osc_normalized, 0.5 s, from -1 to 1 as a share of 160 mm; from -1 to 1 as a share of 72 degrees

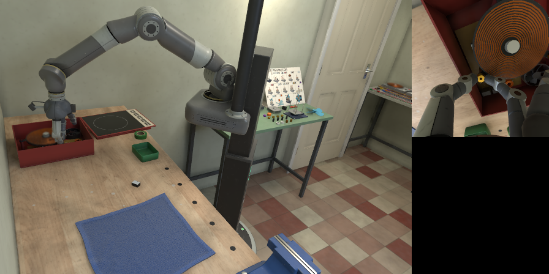R 608 385 965, 1 1 -100, 45 -89 0, 13, tips 0 -18 175, 30 128 154, 0 19 178, -30 126 155. Base. Camera -200 1317 1615, 19 -87 -46, -96 -27 12

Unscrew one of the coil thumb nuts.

[-0.002, 0.000, 0.002, -0.002, 0.002, 0.828, 1.00, 0.000, 0.000, 0.000, 0.000, 0.000, 0.000, 0.000, 0.000, 0.000, 0.000, 0.000, 0.000, 0.000, 0.000, 0.000]
